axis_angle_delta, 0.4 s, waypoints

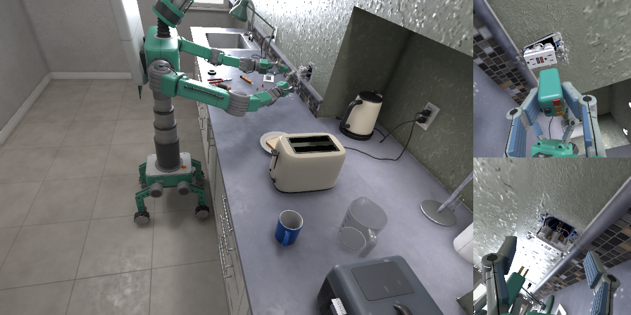R 765 -111 1078, 84 49 24, 32 -8 -94, 88. L 706 -21 1109, 96 -29 -1, -4 -15 99, 27. Base. Camera 108 -1469 1701, 20 74 -65, 98 -19 8

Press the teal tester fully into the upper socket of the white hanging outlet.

right position: 6.4 2.3 0.7; rotation: 0.51 0.71 0.49 19.4
left position: 3.3 -0.3 -0.3; rotation: -0.37 -0.51 -0.78 3.7; gripper: 1.0
base: 0.0 0.0 0.0
